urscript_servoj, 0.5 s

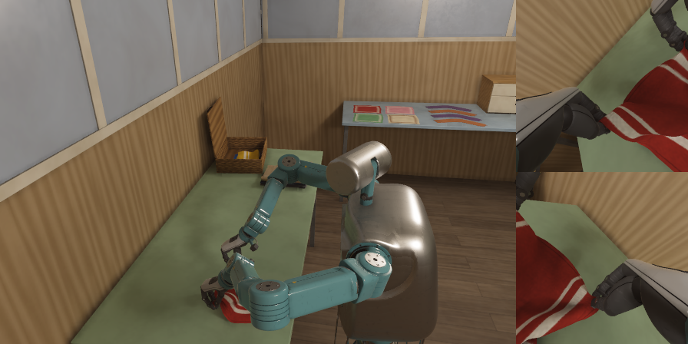R joints 110 17 -115 99 55 -64 94, 558 -39 90, 0 0 -100, 100 4 0, 0, tips 16 38 124, 22 50 125, 4 46 125. L joints 112 44 -116 111 53 -56 77, 553 179 98, 0 0 -100, -99 11 0, 0, tips 13 -45 124, 22 -48 125, 7 -50 125. Torso joints 254. Base. Camera 177 1078 1040, 21 -88 -43, -98 -22 -3
servoj([1.9116, 0.2996, -2.0015, 1.7311, 0.9669, -1.1215, 1.6393]) # right
rq_move(255) # right
set_thumb([0.016, 0.038, 0.124]) # right
set_index([0.022, 0.050, 0.125]) # right
set_middle([0.004, 0.046, 0.125]) # right
servoj([1.9478, 0.7638, -2.0304, 1.9397, 0.9246, -0.9733, 1.3480]) # left
rq_move(255) # left
set_thumb([0.013, -0.045, 0.124]) # left
set_index([0.022, -0.048, 0.125]) # left
set_middle([0.007, -0.050, 0.125]) # left
set_torso([0.254])
set_base([0.000, 0.000, 0.0000])

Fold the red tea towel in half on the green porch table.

servoj([1.9201, 0.3087, -1.9965, 1.7424, 0.9755, -1.1310, 1.6368]) # right
set_thumb([0.020, 0.076, 0.104]) # right
set_index([0.018, 0.026, 0.111]) # right
set_middle([0.006, 0.034, 0.117]) # right
servoj([1.9491, 0.7641, -2.0301, 1.9408, 0.9260, -0.9748, 1.3478]) # left
set_thumb([0.020, -0.081, 0.103]) # left
set_index([0.018, -0.024, 0.111]) # left
set_middle([0.005, -0.037, 0.117]) # left
set_base([0.000, 0.000, -0.0001])
